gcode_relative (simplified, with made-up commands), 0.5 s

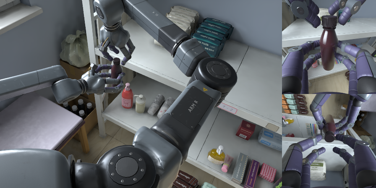R 714 -340 658, 22 -17 -96, 61 79 0, 39, tips 22 -29 176, 22 29 175, -22 21 174, -22 -21 174. L 697 -325 564, 48 -84 -27, -87 -50 1, 41, tips 22 29 175, 22 -31 175, -22 -32 175, -22 29 174. Camera -98 -192 1299, 65 -21 -73, -25 -97 5

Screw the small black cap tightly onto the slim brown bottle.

T1 G91 G1 X1.0 Y1.2 Z5.8 A0.0 B0.0 C4.5 S38.7
T1 M100 (thumb) 0.4 0.9 0.6
T1 M100 (index) 0.0 -1.4 0.0
T1 M100 (middle) 0.0 2.6 1.2
T1 M100 (ring) 0.0 -2.3 1.4
T2 G91 G1 X0.0 Y0.0 Z0.0 A0.0 B0.0 C0.0 S26.1
